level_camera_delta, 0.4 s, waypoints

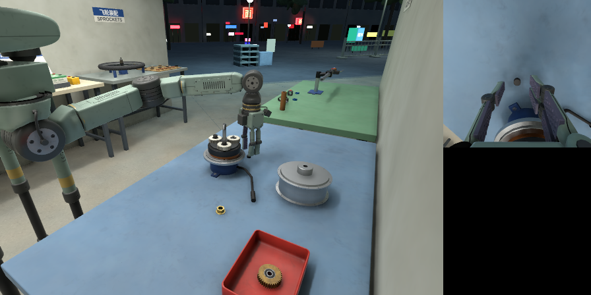R 104 392 825, 0 100 0, 48 0 -88, 48. Base. Camera 1234, 0 43 90, 100 0 0

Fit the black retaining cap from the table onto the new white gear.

R500520500500500500480 B500500500
